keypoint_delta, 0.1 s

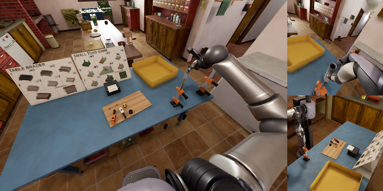R 263 317 478, -34 88 32, 68 0 73, 8, tips 13 25 104, 13 54 105, 6 38 53, -8 35 47. Base. Head -15 49. Camera 658, 0 75 66, 100 0 0

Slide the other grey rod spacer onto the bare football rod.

R500555500506500505494500493t501511497i502491497m500500500r500500500 B500500500
